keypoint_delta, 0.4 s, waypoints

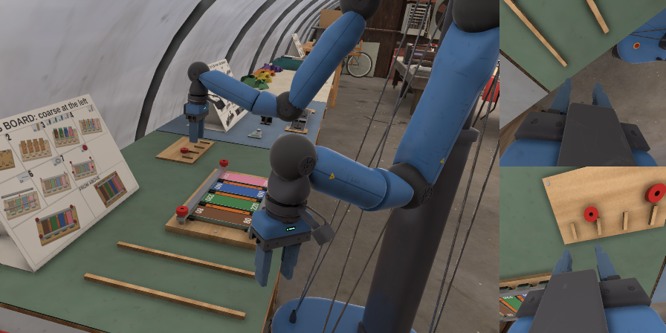R -149 442 1301, 0 100 0, 25 0 97, 46. L 83 435 564, -2 100 0, 89 2 46, 42. Base. Camera 530, 3 38 92, 100 -9 0

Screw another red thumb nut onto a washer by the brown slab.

R469512538532499499470500500 L505501494500499500502499496 B500500500
